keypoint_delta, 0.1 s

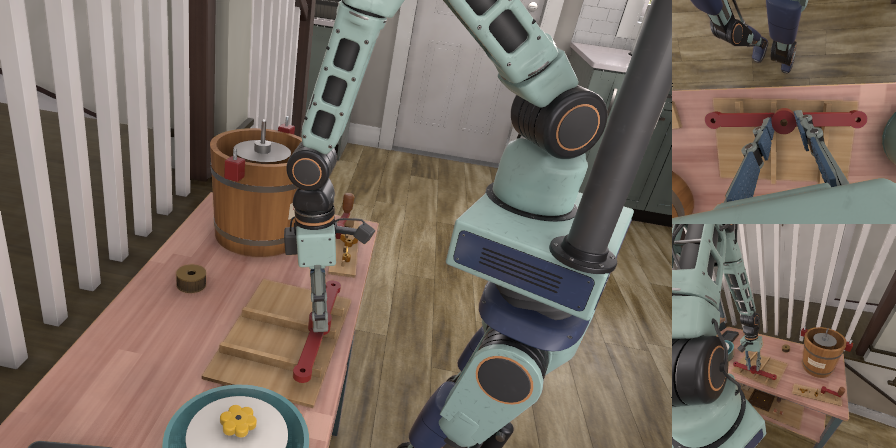R 41 610 802, 14 99 0, 5 -1 -100, 38. Base. Camera 685, 5 47 88, 99 -11 0

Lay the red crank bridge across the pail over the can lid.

R500450502500500488498500510 B500500500
